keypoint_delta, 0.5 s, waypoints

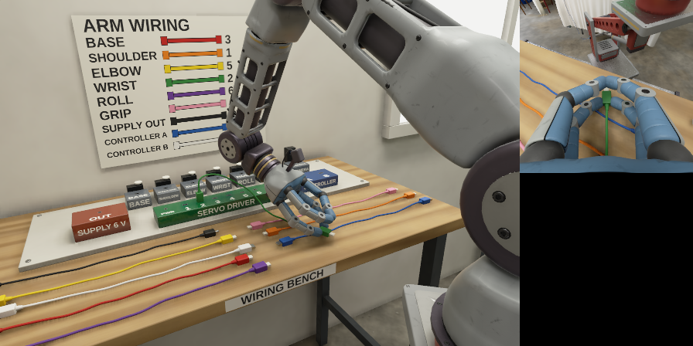R 117 335 632, 67 55 -50, -61 1 -79, 0, tips 18 -5 145, 18 5 145, -18 13 146, -18 -12 146. Camera 376, -1 34 94, 100 4 0

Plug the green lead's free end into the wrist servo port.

R474332541419586558414589563t500525482i500464472m500458472r500540472
